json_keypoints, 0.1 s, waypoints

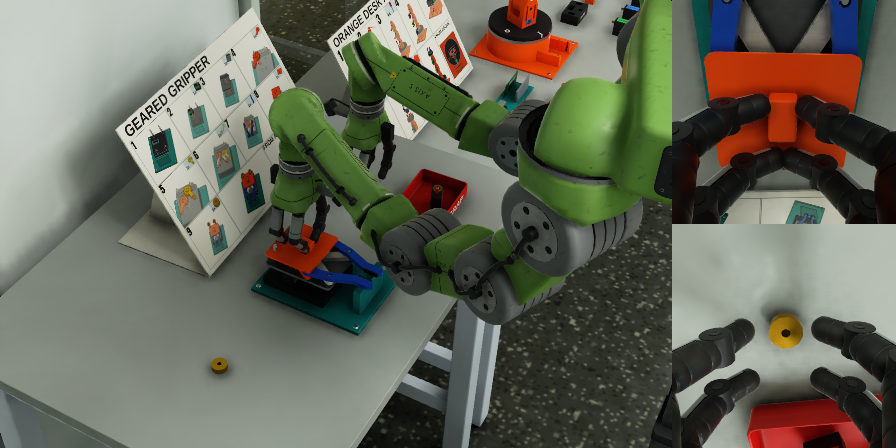R 567 -266 894, -1 0 -100, -9 -100 0, 34, tips 18 -25 146, 18 25 147, -18 25 147, -18 -25 146. L 566 -25 937, 1 0 -100, 3 100 0, 13, tips 18 13 146, 18 -16 146, -18 -5 143, -18 6 143. Base. Camera -109 1068 2130, 36 -65 -67, -88 -48 0
{"right": {"points": [567.3, -266.1, 1013.8, 569.1, -239.2, 893.9, 564.3, -292.7, 893.8], "thumb": [18.3, -25.0, 146.5], "index": [18.4, 24.7, 146.8], "middle": [-18.4, 25.0, 146.5], "ring": [-18.4, -24.6, 146.5]}, "left": {"points": [564.4, -25.6, 1057.2, 566.4, -8.8, 937.2, 565.5, -41.9, 937.1], "thumb": [18.4, 13.4, 145.9], "index": [18.4, -15.6, 145.9], "middle": [-18.4, -5.4, 143.1], "ring": [-18.4, 6.0, 143.0]}, "base": [0.0, 0.0, 0.000]}

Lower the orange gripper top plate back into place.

{"right": {"points": [567.4, -266.0, 1014.0, 569.2, -239.0, 894.0, 564.4, -292.8, 893.9], "thumb": [18.3, -25.2, 146.5], "index": [18.4, 25.1, 147.0], "middle": [-18.4, 25.4, 146.7], "ring": [-18.4, -25.4, 147.1]}, "left": {"points": [564.3, -25.1, 1057.2, 566.3, -5.7, 937.3, 565.2, -43.8, 937.2], "thumb": [18.4, 16.1, 146.1], "index": [18.4, -18.9, 146.1], "middle": [-18.4, -8.5, 143.5], "ring": [-18.4, 9.1, 143.4]}, "base": [0.9, 0.2, 0.001]}
